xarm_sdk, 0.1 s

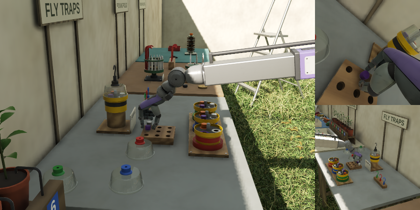R 907 -134 50, 0 0 -100, 98 -17 1, 13, tips 15 25 122, 15 69 123, 7 37 87, -9 32 78, -19 32 70. Base. Camera 822 1071 521, 4 -95 -30, -100 -4 0
arm.set_servo_cartesian([906.7, -134.2, 49.6, 179.7, 0.2, 79.9])
arm.set_gripper_position(118)
arm.move_thumb(14.8, 25.1, 122.1)
arm.move_index(14.8, 69.4, 123.0)
arm.move_middle(6.5, 36.6, 86.6)
arm.move_ring(-8.5, 31.8, 77.9)
arm.move_little(-18.5, 32.2, 70.2)
base.move(0.0, 0.0, 0.0)

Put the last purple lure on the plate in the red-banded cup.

arm.set_servo_cartesian([906.7, -134.3, 49.7, 179.7, 0.2, 79.9])
arm.set_gripper_position(46)
arm.move_thumb(14.7, 29.4, 122.1)
arm.move_index(15.6, 62.8, 122.1)
arm.move_middle(6.5, 36.7, 86.8)
arm.move_ring(-8.5, 31.7, 77.6)
arm.move_little(-18.2, 32.4, 70.7)
base.move(0.0, -0.2, 0.0)
